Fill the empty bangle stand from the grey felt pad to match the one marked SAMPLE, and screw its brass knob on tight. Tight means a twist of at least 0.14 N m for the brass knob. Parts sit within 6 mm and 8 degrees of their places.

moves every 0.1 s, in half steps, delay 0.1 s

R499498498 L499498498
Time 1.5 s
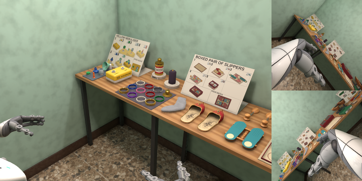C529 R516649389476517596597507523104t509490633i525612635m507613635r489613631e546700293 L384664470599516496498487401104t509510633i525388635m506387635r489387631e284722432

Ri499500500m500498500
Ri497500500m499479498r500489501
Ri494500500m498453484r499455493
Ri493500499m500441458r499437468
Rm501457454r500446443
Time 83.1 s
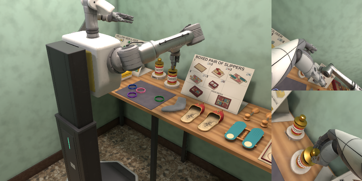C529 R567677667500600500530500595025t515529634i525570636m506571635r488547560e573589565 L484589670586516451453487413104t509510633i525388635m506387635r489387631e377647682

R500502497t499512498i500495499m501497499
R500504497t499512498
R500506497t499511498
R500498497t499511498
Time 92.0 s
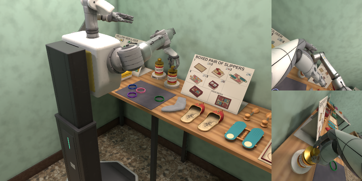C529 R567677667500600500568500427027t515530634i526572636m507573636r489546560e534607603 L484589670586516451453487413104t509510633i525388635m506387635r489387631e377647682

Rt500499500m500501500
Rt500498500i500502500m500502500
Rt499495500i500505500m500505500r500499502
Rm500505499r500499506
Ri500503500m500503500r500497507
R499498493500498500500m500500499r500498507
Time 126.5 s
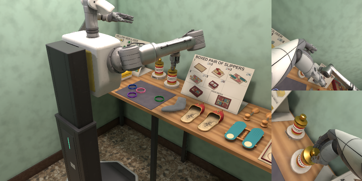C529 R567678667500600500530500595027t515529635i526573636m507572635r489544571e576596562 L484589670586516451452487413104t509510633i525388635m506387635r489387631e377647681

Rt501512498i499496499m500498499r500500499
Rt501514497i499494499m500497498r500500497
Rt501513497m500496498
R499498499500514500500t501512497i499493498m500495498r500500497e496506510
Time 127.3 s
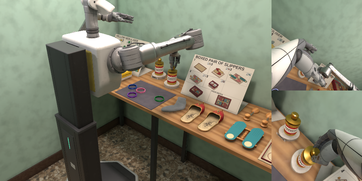C529 R567678667499600500550501586025t515531634i526572635m507571635r489544566e573595567 L484589670586516451453487413104t509510633i525388635m506387635r489387631e377647681

R497496500499618499500t501516496r500501497
R499496501499618499500t501516496r500501497
R499496501499618499500t501517496
R499496499497616497500t501517495i499493498m500495498r500501498
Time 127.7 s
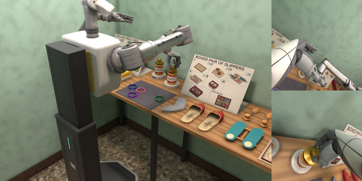C529 R567678667498600501599501515024t515530634i526570635m506570635r489545562e561595583 L484589670586516451453487413104t509510633i525388635m506387635r489387631e377647682

R499496499497604497500t501517495r500501499
R500496500500588497500t501517495
R500496500500576497500t501516495m500494497
R500496497501552499500t501516496i498492498
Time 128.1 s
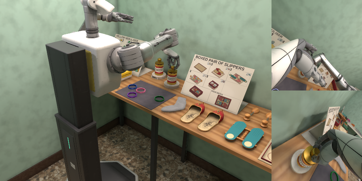C529 R566678668499600500583501445024t515531634i526571635m506571635r489546560e544604598 L484589670586516451453487413104t509510633i525388635m506387635r489387631e377647682

R499496496500524500500t501516496
R500496494t501515496i498491498
Rt501515496
Rt500515496
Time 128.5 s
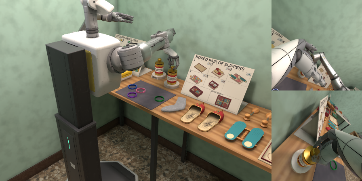C529 R566678668499600500568500427024t515531634i526572636m506572635r489547560e534609603 L484589670586516451453487413104t509510633i525388635m506387635r489387631e377647682

R499498496t500515495
Rt500515495
Rt500515495
R500496494t500514496i499490497m500492497
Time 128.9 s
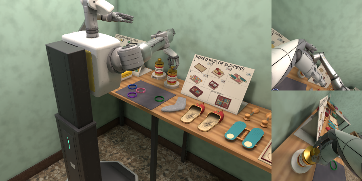C529 R566678668499600500568500427024t515532634i526572636m506572635r489547560e534609603 L484589670586516451452487413104t509510633i525388635m506387635r489387631e377647682

Rt500514496
Rt500507499i499496499m500497499
Rt500501500i500501500m500501500
Rt500499500
Ri500501500m500501500
Rt500499500i500501500m500501500
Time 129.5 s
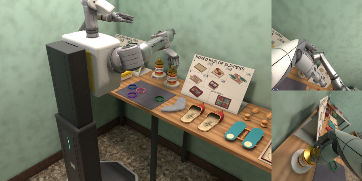C529 R566678668499600500568500427027t515530634i526574636m506573635r489547560e535608603 L484589670586516451453487413104t509510633i525388635m506387635r489387631e377647682

Rt500499500i500502500m500501500
Rt499495500i500505500m500505500r500499501
Ri500504500r500498505
Ri500502500r500499506
Rt500498500m501500500r500499506
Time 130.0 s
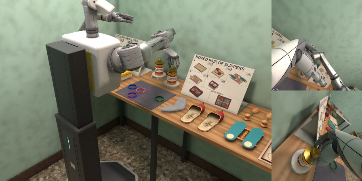C529 R566678668499600500568500427037t514525634i526578636m506578635r489545563e535608603 L484589670586516451453487413104t509510633i525388635m506387635r489387631e377647682

R500498494500484500500r500499506
R500498494501458499500
R500498494501438499500r500499503
R502496493500424500500
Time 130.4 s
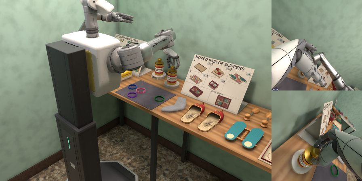C529 R566678668500600500581500441037t514524634i526578636m507578635r489544570e540606600 L484589670586516451452487413104t509510633i525388635m506387635r489387631e377647682

R500496494499410501500r500500501
R500496494499400501500
R500498494500398503500
R501498496501398501500
